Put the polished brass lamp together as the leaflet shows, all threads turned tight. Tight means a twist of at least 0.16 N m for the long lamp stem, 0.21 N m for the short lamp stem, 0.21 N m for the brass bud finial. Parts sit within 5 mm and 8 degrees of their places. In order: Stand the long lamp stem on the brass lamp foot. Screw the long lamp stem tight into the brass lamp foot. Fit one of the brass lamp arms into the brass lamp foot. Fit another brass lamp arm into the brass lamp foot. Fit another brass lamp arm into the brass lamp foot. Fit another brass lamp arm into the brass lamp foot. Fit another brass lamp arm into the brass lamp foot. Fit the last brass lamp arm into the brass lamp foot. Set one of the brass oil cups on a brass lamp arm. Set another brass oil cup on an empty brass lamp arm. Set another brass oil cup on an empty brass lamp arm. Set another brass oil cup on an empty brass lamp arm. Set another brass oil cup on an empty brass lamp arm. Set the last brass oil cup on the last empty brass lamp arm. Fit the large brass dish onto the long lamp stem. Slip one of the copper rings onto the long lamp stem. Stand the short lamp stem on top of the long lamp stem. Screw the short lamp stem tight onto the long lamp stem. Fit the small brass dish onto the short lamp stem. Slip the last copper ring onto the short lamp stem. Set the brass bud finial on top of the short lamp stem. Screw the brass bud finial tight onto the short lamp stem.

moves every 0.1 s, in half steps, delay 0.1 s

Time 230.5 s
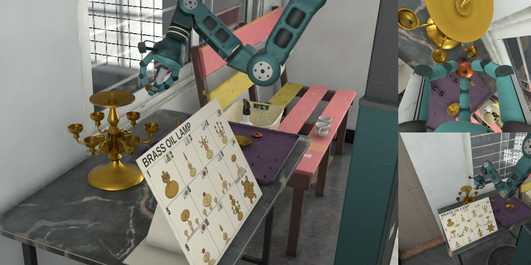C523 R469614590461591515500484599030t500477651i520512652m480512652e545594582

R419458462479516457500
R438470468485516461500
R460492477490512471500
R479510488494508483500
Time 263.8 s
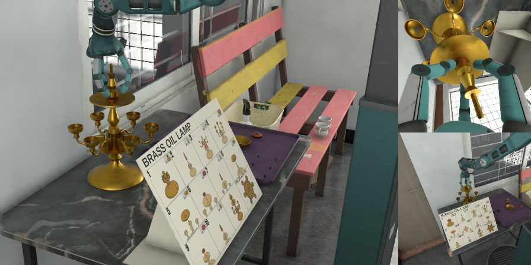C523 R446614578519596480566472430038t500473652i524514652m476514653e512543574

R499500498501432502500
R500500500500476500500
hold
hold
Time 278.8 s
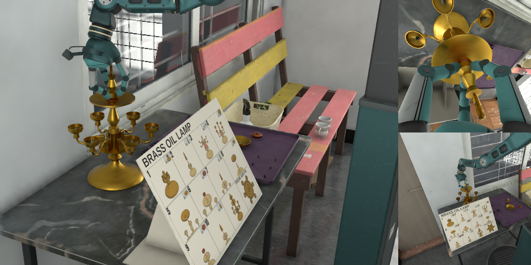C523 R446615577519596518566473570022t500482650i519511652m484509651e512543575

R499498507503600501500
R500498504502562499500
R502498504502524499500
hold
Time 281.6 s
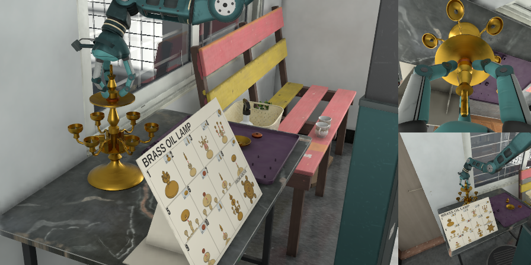C523 R447615578500600500559500581030t500477652i520512652m479512652e522554581

R500502500500502500500t500512494i485491491m514492492
Rt500522487i473484480m526485482
R502500499500510500500t500527484i467481475m531482477
R500498500500548500500t500521488i474485482m524486484
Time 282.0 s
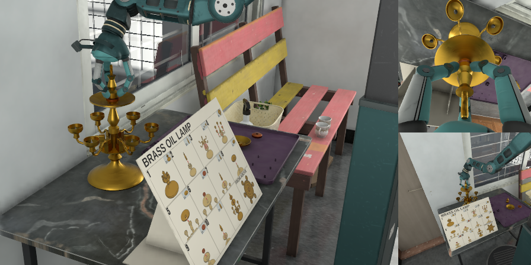C523 R447615578500600500560500580023t500481651i517510651m483510650e522555581

R501496502502588499500t500520489m523486485
R503496501502606499500t500523487i471483479m527484481
R503496501501604502500t500528483i466480472m532482475
R501496502501570502500t500529482i465479471m533481474
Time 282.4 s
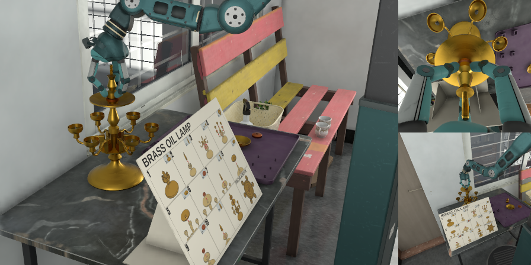C523 R446615578501600500595499530022t500481651i517510651m484509650e528560577

R501496502501528502500
hold
hold
Rt500517492i478487487m520489488
Rt500502499i497499499m502499499
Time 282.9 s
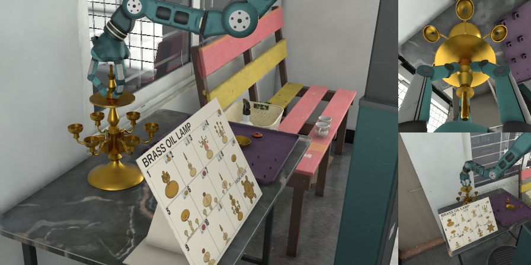C523 R446615578500600500599500510022t500481650i517510651m484509650e530562575

Rt500499500i501500500m499500500
Rt500499500m499500500
R503498501499500498500t500499499i501500499m499500499
Rt500498499i501501499m499501499
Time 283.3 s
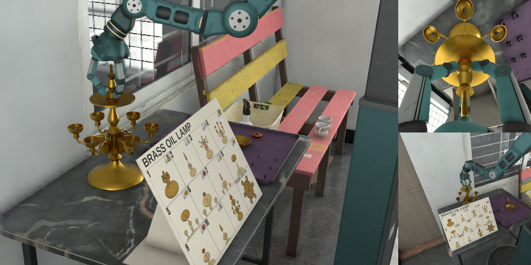C523 R446615578500600500600500509027t500478651i519511651m481511651e530562575

R501498502500498500500t500493500i507504500m494503500
R500500500500492500500t500491501i507504501m492505501
R502500499500464500500m494504502
R502500499500430500500t500497501
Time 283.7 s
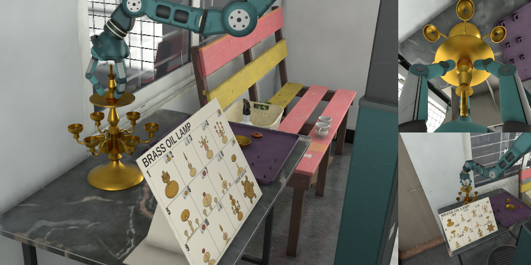C523 R447615578500600500599500516041t500470651i525514652m475514651e529562575

R501500502500404500500
R498500501500390500500
R498500501500388500500
R498498501497400499500
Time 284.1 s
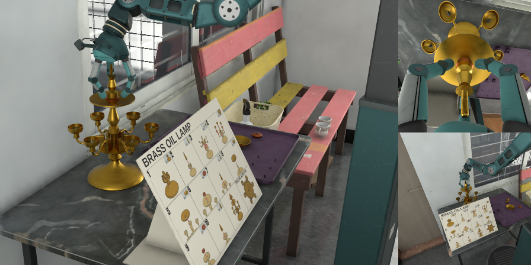C523 R447615578500600501564499577045t500469652i526515652m473515652e524557580

R500498500497440499500
R500498500498480501500
hold
R500498500500500500500
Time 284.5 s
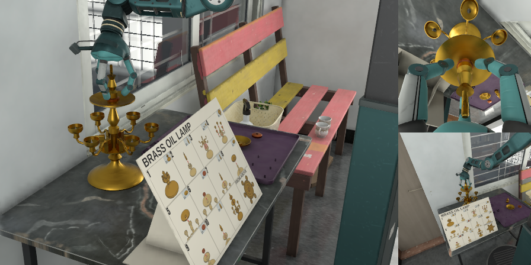C523 R447615578500600500531500595045t500469652i526515652m473515652e516548583

hold
hold
hold
hold
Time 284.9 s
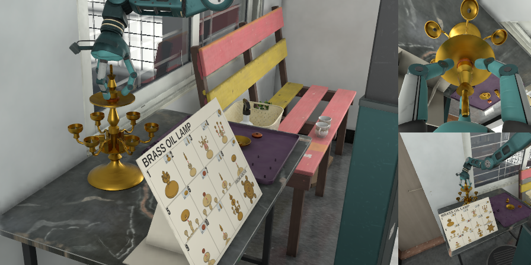C523 R447615578500600500531500595045t500469652i526515652m473515652e516548583

hold
R499500503
hold
hold
hold
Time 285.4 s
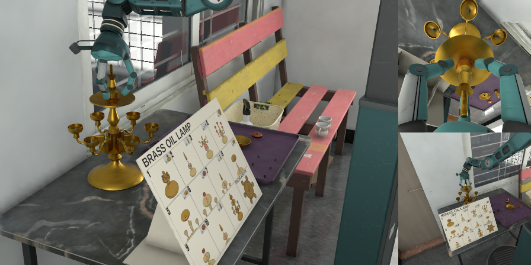C523 R446615578500600500531500595045t500469652i526515652m473515652e516547583

Rt500502500i499499500m502499500
Rt500507500i494496500m507496500
R502500499500502500500t500511500i491495500m510494500
Rt500511500i491495500m510494500
R500500500500502500500t500503499i496497498m505497498
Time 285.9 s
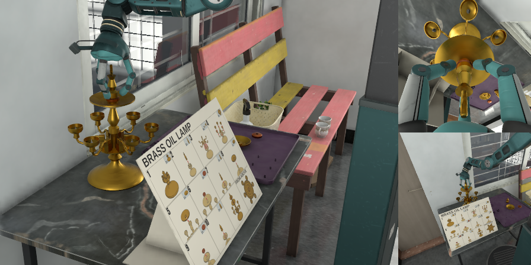C523 R446615578500600500532500595033t500475652i522513652m478512652e516548583

Rt500513494i483490491m517490490
R500500500500502500500t500525485i469482478m531482477
R500498500500506500500t500531480i463479470m537479469
R499496498500530500500
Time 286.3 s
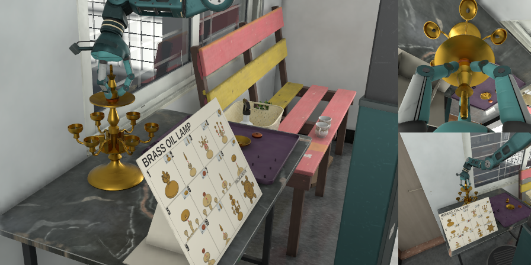C523 R447615578501600500533500594023t500480651i517510651m484509651e516548583

R499496498500556500500i466480471m535480470
R500496500501574502500i466480472m535480471
R499496498501578502500
R497496499501552502500
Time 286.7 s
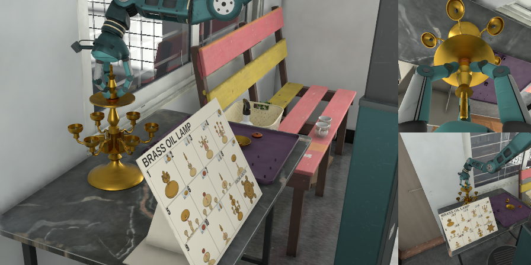C523 R447615578501600500563499577022t500480651i516509651m484509651e522555581

Rt500528482i464479470
hold
hold
Rt500514493i479488488m519489488
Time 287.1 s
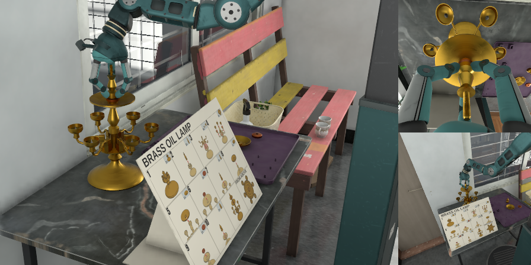C523 R447616577501600500578499563021t500482650i518510651m485509650e525558579

R498494505500506500500t500501500i499500500m501500500
Rt500499500i501500500m499500500
R498496505500506500500t500499500i501500500m499500500
Rt500499499i501501499m500500499
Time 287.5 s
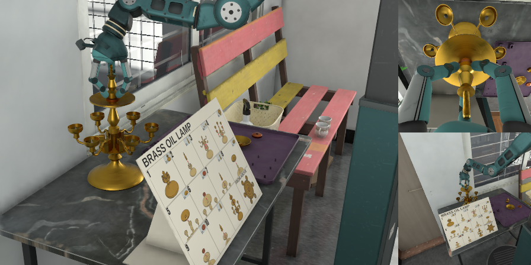C523 R446615578501600500579499561025t500480651i520511652m483510652e525558579

R501494502t500499499i502501500m500500499
R503478501t500490500i507504500m492505499
R502454499500496500500t500481501i512507501m485509500
R502420499499486503500t500478502i516509501m481511501
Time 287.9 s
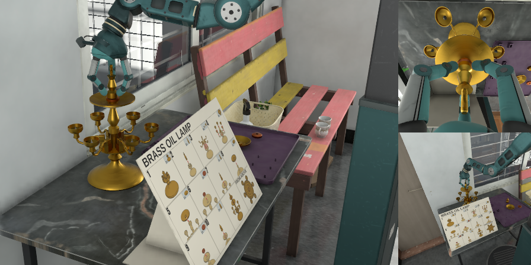C523 R446613578500600500580500560032t500476651i522513651m480512651e525558579

R505396502497476504500t500481501i517510501m482510501
R534410515498472501500t500483500i517510500m484509500
R566442530497474499500t500488500i514508500m488507500
R594494545497486495500
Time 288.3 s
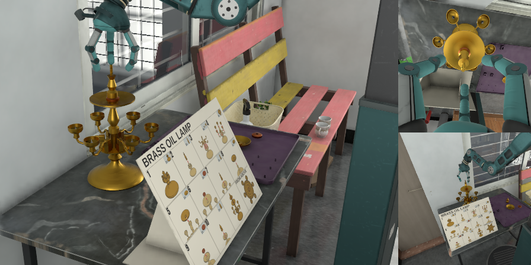C523 R449594579498600499570502571080t500450652i541524653m458524652e525557581

R609534558499498489500t500497500
R611558563499506489500m498501500
R607564563498512492500
R605568564498520492500
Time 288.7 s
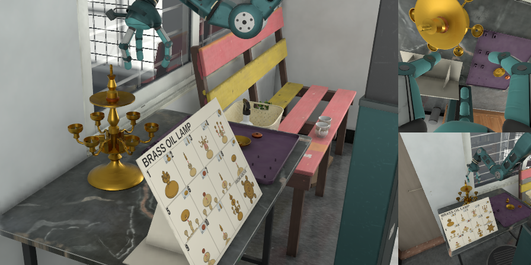C523 R470598591502600498568500574097t500443652i549528653m451528652e538567585

R604570562499526494500
R600574562500532496500
R597578561501538497500
R595582562502544499500
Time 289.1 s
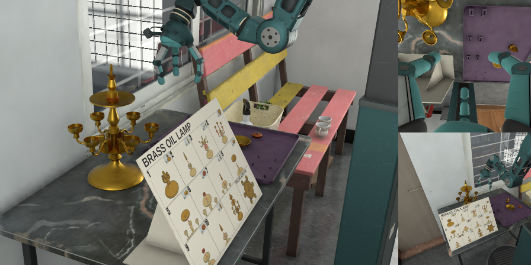C523 R493613604505600496580498560098t500443652i549529653m451529652e558576585

R591584562502546499500
R585588560502550499500
R583592560503554501500
R581596560503556501500
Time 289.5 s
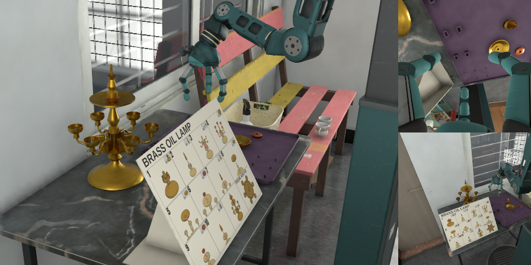C523 R512631618503600494596498529098t500443652i549529653m450529652e574579579

R578598560504556500500
R576598559507556501500
R570594557509556500500
R561576546508546498500
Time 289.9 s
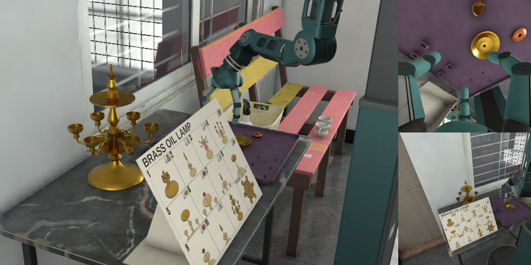C523 R529652631500600495599499487098t500443652i549529653m450529652e579580575

R544556534506534499500
R523530520504518500500
R508510507504506498500
hold
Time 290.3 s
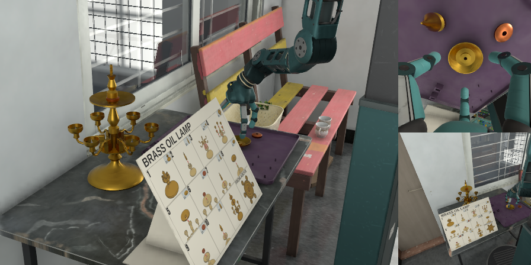C523 R539665638499600499592500462098t500443652i549529653m450529652e580580577

hold
hold
R498506501e500508500
R498514501e500516500
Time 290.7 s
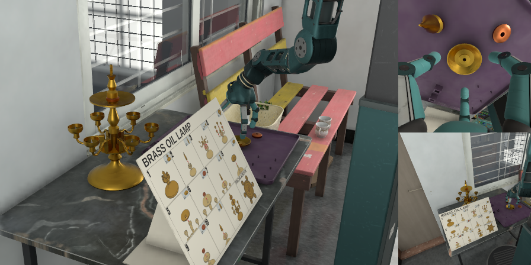C523 R540665638500600500592499462098t500443652i549529653m450529652e580580576

R500516500e500516500
hold
hold
hold
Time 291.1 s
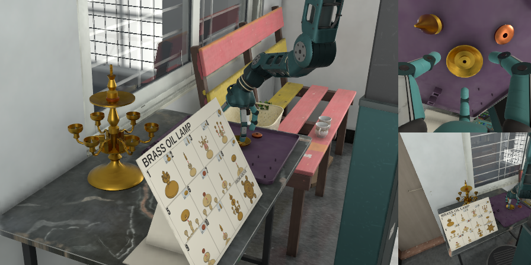C523 R539667638500600500592499462098t500443652i549529653m450529652e580583576

hold
R500508500
R500518500501502502500
R499526498
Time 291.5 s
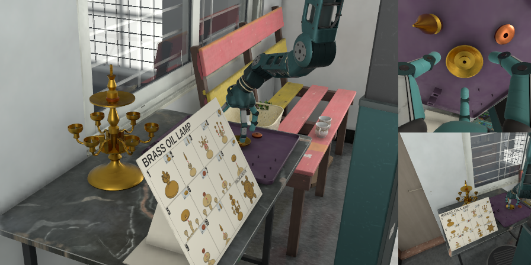C523 R539668638500600500592500461098t500443652i549529653m450529652e580583577

R500530500
R500526500
R500520500
R500510500
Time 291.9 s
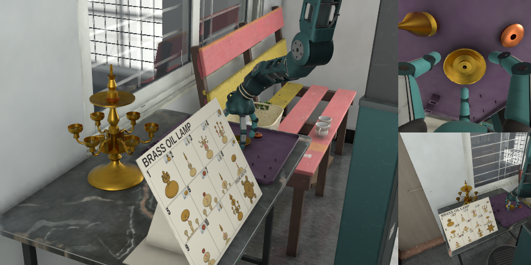C523 R539674638500600500592500461098t500443652i549529653m450529652e579582579

hold
hold
Rt500503500i498499500m503499500
Rt500509500i493496500m507496500
Rt500512500i490494500m510494500
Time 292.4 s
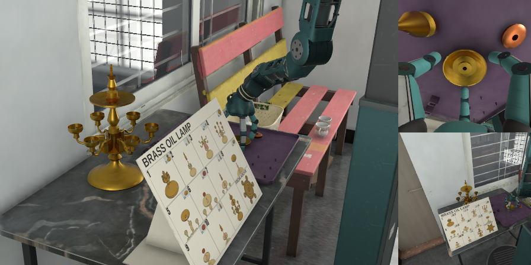C523 R539675638500600500592500461095t500444652i549528653m452528652e578582580

Rt500512500i490494500m510494500
Rt500511500i490494500m510494500
Rt500506499i492495499m508495499
Rt500520495i474485492m526485492
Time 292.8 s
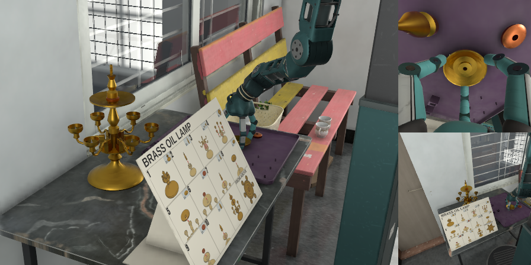C523 R539675638500600500592500461077t500454653i541524653m459524653e578582580

Rt500533488i459476481m541477481
Rt500536487i456474478m544475478
R500500500
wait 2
R497482499500498500500
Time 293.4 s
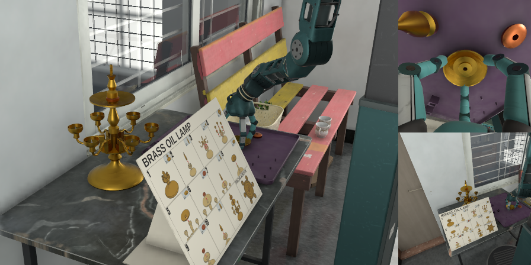C523 R539675638500600500592500461074t500456652i540523652m460523652e578582580

R488462495498492501500
R463440483496474500500
R438426468496456500500
R419416457496442500500
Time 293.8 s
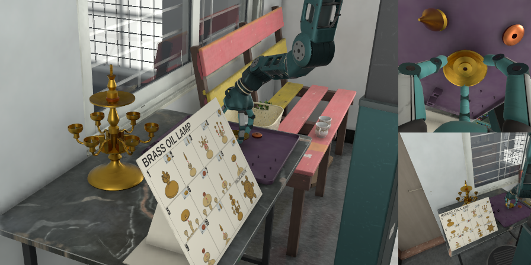C523 R536668636499600499595500469074t500456652i540523652m460523652e579583577

R409416451494432501500
R406414450494428501500
R407412448496430500500
R408410445496432500500
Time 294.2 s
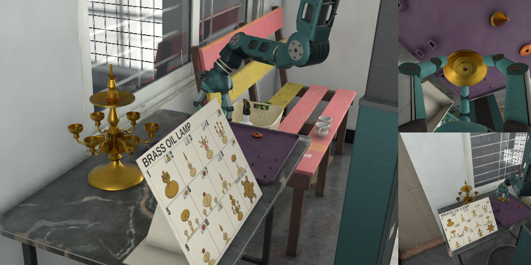C523 R518650626501600496599500516074t500456652i540523652m460523652e575582580

R412410443496434500500
R414410442498436501500
R415408441498438501500
R416406439499442498500
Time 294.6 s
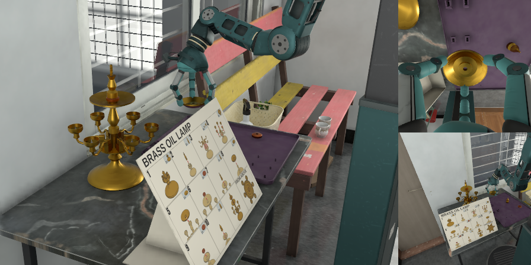C523 R499631614503600496580500561074t500456652i540523652m460523652e562579586

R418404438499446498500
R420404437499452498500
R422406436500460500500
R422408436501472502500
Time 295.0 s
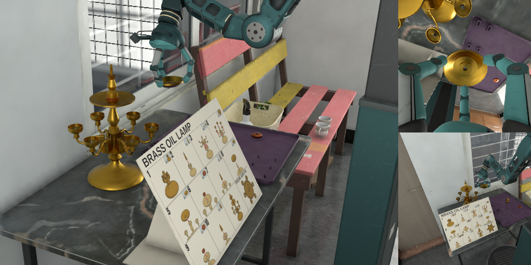C523 R481610601506600499549498587074t500456652i540523652m460523652e544571589

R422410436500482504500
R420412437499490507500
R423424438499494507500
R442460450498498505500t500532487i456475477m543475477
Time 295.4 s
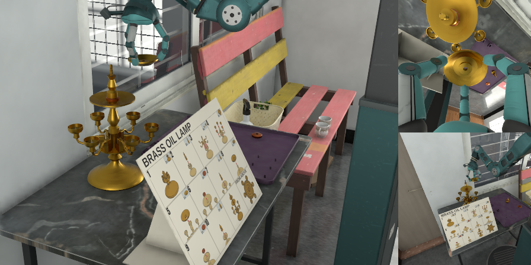C523 R464591587503600500535499594068t500461651i538522652m463522652e526560587

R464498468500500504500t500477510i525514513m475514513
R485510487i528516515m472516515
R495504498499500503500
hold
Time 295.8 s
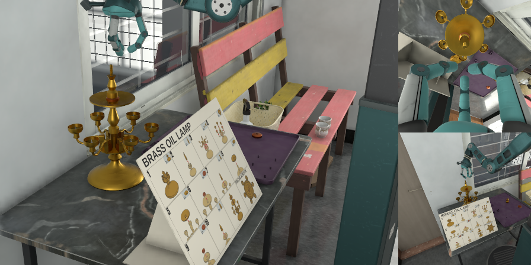C523 R455587580501600500534499594036t500470651i521512649m479512649e520555584

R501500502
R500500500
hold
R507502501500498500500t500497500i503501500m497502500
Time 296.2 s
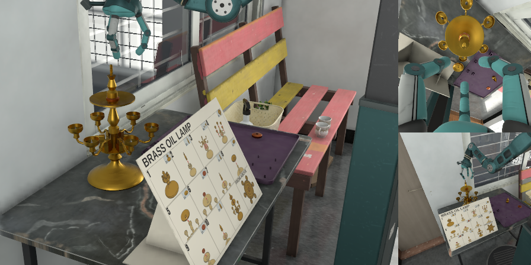C523 R455587580500600500534500594060t500462653i533519653m467519652e520555584

R530512507502492499500t500492500i507504500m493504500
R560526517501488502500t500487500i512507500m488507500
R587544526501492511500t500484500i514508500m486508500
R604562529501496515500
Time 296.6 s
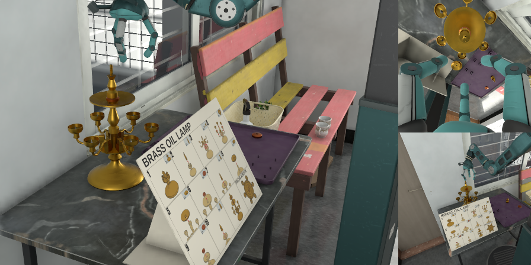C523 R461590581499600500529500596074t500454653i539523653m461523653e525560584

R607576532
R599586529498496501500
R588596526494496492500
R577606520492496484500
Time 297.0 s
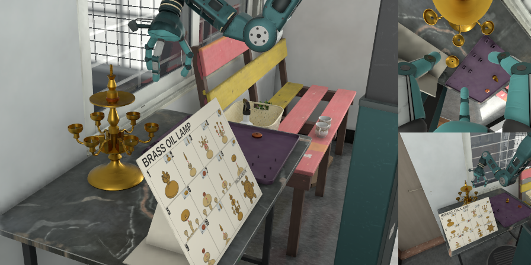C523 R483605588492600500527502596097t500443653i549528653m451528653e549575583

R568614511489498483500
R559620502489502487500
R550624493492510493500
R543624483495516498500
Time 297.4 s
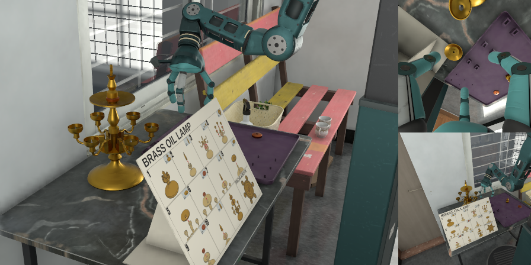C523 R499630590502600492526507596097t500443653i549528653m451528652e560579582

R537622471496516502500
R532614462499510503500
R526594458502502504500
R519570462504498505500
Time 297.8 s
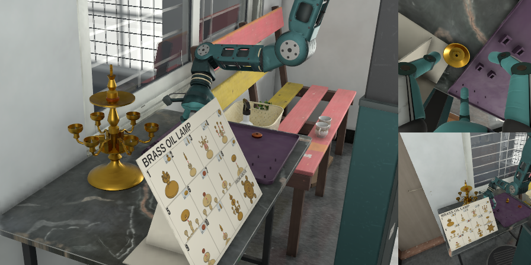C523 R507656585502599488536510593098t500443653i549528653m451528652e568581578

R513546471504498505500
R509526482504498503500
R505512493
hold
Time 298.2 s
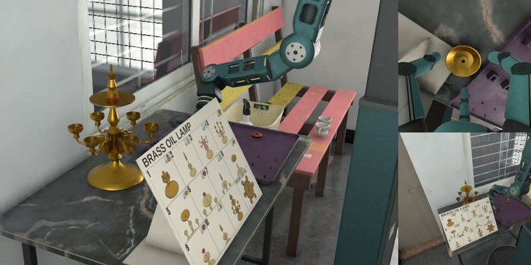C523 R510667578500600491534508594098t500443653i549528653m451528652e570582576

hold
R501508497499502503500
R503518496499504507500
R503526496
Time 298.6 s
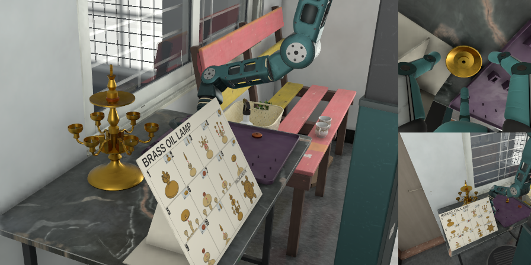C523 R510669578499600491534508594098t500443653i549528653m451528652e571582576

R501528497
R499526498501500502500
R499520498
R501510497
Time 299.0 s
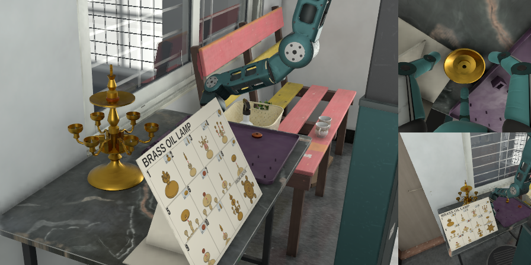C523 R511674577496600491535509593098t500443653i549528653m451528652e569582576

hold
R500500500
hold
hold
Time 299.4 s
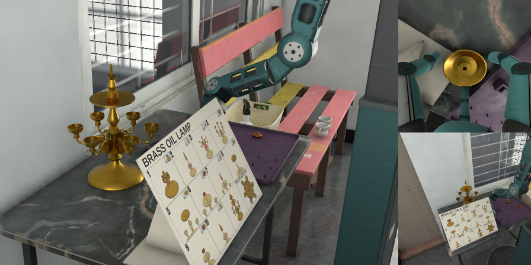C523 R511676577496600492535509593098t500443653i549528653m451528652e569582577

Rt500503500i498499500m502499500
Rt500508500i493496500m507496500
Rt500511500i490494500m510494500
Rt500511500i490494500m510494500
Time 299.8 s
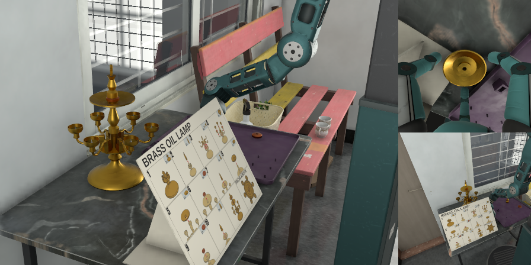C523 R511676577496600492535509593092t500446653i547527653m453527652e568582577

Rt500511500i490494500m510494500
Rt500507499i491495499m509495499
Rt500521495i473485492m527484492
Rt500534488i458476481m542476481
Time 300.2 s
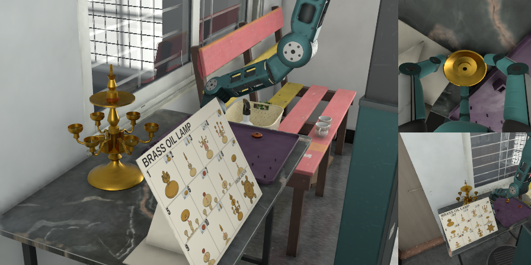C523 R511676577496600492535509593080t500453653i542524653m458524653e568582577

Rt500537486i455474477m546474477
Rm545474478
Rt500535487i456475478
hold
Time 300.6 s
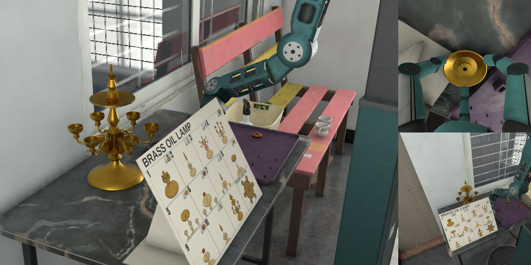C523 R511676577496600492535509593076t500455652i540523652m459524652e568582577

hold
R499482503498502501500
R495462509497502499500
R488438526496506495500
R478416542495510494500
